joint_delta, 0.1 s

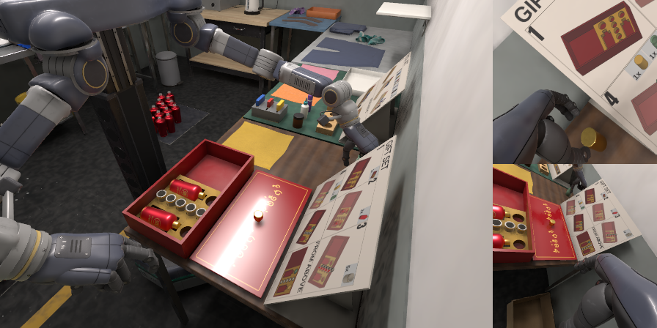R joints 82 69 -56 73 93 -98 -62, 425 -479 202, 0 0 -100, 65 76 0, 96, tips 15 -12 123, 23 106 124, 6 106 125, -10 40 66, -21 39 60. L joints 19 69 -67 42 60 -45 -2, 738 140 90, 10 -4 -99, -93 34 -10, 51, tips 15 -14 125, 24 -80 125, 7 -80 125, -10 -40 66, -22 -39 60. Torso joints 578. Base. Camera 715 -550 631, -35 66 -66, 88 47 0

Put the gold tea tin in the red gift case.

Rt500500500i500500500r500500500l500500500 L497490501490499512492501t500500500i500500500r500500500l501500499 B500500500
